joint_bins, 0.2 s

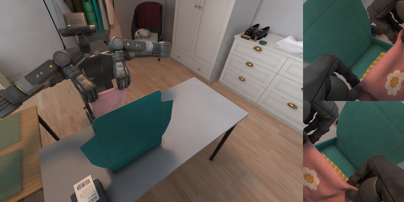R joints 113 41 -65 129 83 -96 70, 394 -86 269, 3 5 -100, 95 30 5, 2, tips 15 32 124, 22 49 125, 2 49 126, -13 47 122, -28 49 109. L joints 113 36 -66 128 81 -96 73, 394 58 269, 4 -5 -100, -95 31 -5, 2, tips 16 -31 124, 21 -48 125, 8 -48 126, -12 -47 121, -28 -49 109. Torso joints 190. Base. Camera 1006 -141 782, -59 39 -71, 56 83 -1

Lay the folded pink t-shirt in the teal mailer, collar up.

122 130 125 126 116 134 122 0 128 128 128 128 128 128 128 128 128 128 128 128 128 128 128 123 128 124 125 117 133 122 1 128 128 128 128 128 128 128 128 128 128 128 128 128 128 128 128 128 128 128
